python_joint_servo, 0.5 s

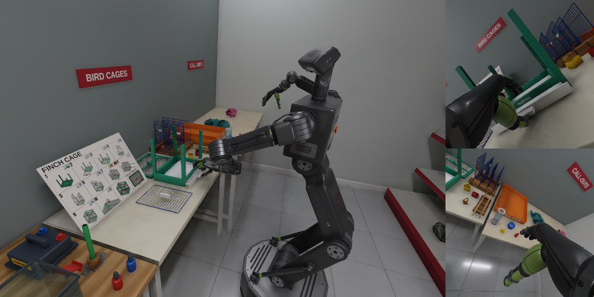R joints 107 96 -80 123 86 -81 27, 372 -413 352, -1 0 -100, 100 -1 -1, 96, tips 15 -12 123, 21 106 124, 4 106 125, -13 107 122, -28 104 102. L joints 66 24 -123 92 -17 -94 129, 551 151 45, 68 19 -70, -68 -18 -71, 58, tips 15 -10 125, 24 -83 126, 6 -83 126, -10 -41 66, -21 -40 59. Torso joints 472. Base. Camera -136 1052 691, 47 -78 -41, -85 -53 5
right.servo_j([1.873, 1.683, -1.403, 2.141, 1.502, -1.413, 0.472])
right.gripper.move(0.096)
right.move_thumb(0.015, -0.012, 0.123)
right.move_index(0.021, 0.106, 0.124)
right.move_middle(0.004, 0.106, 0.125)
right.move_ring(-0.013, 0.107, 0.122)
right.move_little(-0.028, 0.104, 0.102)
left.servo_j([1.149, 0.414, -2.141, 1.601, -0.302, -1.637, 2.256])
left.gripper.move(0.058)
left.move_thumb(0.015, -0.010, 0.125)
left.move_index(0.024, -0.083, 0.126)
left.move_middle(0.006, -0.083, 0.126)
left.move_ring(-0.010, -0.041, 0.066)
left.move_little(-0.021, -0.040, 0.059)
torso.move(0.472)
base.move(0.000, 0.000, 0.000)

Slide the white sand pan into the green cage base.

left.servo_j([1.157, 0.417, -2.124, 1.537, -0.298, -1.562, 2.257])
left.move_thumb(0.015, -0.011, 0.125)
left.move_middle(0.006, -0.084, 0.126)
